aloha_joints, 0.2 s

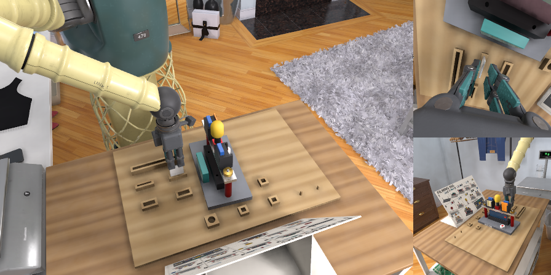R joints 123 32 40 119 -77 -52 -5, 627 -130 103, 0 0 -100, 97 -25 0, 20. Torso joints 656. Base. Camera 1250 -379 894, -59 35 -73, 55 84 -4
[2.143, 0.560, 0.705, 2.083, -1.339, -0.901, -0.089, 0.18, 0.656, 0.000, 0.000, 0.000]

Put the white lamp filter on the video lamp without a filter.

[2.133, 0.550, 0.698, 2.080, -1.351, -0.890, -0.080, 0.18, 0.656, 0.000, 0.000, 0.000]
